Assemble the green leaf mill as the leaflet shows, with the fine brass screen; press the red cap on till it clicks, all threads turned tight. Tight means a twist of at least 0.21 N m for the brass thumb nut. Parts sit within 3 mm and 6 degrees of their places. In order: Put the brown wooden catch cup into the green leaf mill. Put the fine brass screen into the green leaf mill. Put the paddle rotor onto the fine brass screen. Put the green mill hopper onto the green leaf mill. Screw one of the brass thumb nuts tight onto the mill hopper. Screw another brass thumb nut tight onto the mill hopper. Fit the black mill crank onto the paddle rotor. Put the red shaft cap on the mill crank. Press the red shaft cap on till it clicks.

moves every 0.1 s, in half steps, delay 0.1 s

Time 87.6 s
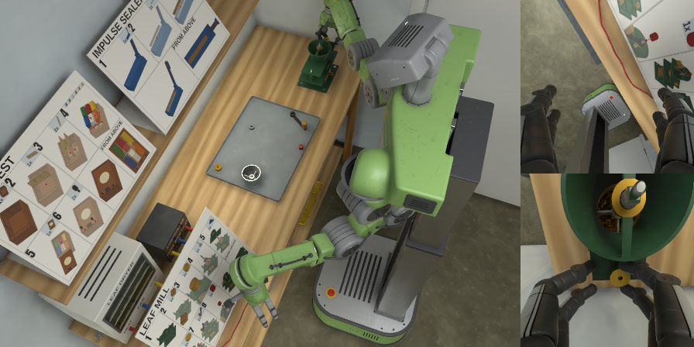C559 R539862625499600500408499540032t519478646i518526647m482525647r482477647e560809551 L465858357500600501444500583126t518574647i518426647m482426647r482574647e530823390

R492502572t500499500
R453502541i500488498
R438496492i500496500
R446492451i500499500
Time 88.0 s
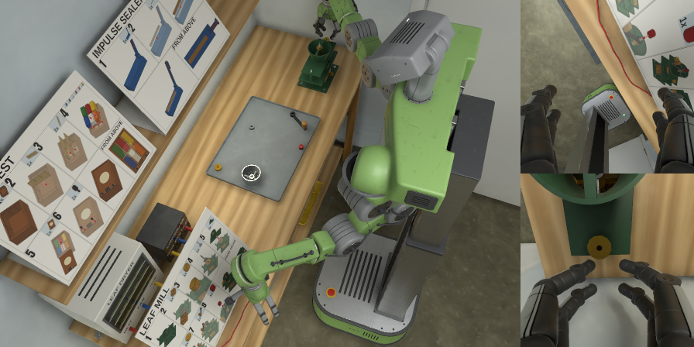C559 R535863637500600499409500540029t519477647i518523646m482523647r482477647e557799563 L466858359500600500444500583126t518574647i518426647m482426647r482574647e530822390

R481494426
R508498420t502508498i500501500
R544496458t501511498e527522463 Le501502502
R564500501t500503499
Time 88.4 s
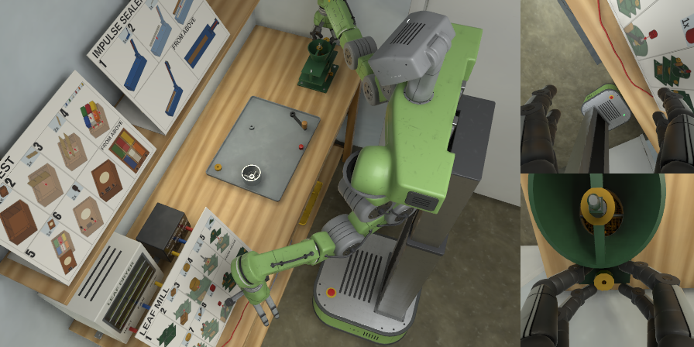C559 R534862624499600501408499540030t518476647i518523646m482523647r482477647e557809552 L466858357500600500444500583126t518574647i518426647m482426647r482574647e529823390

R552502543t500500501
R526504569t500499500
R491502570i500491499
R453500541i500488498
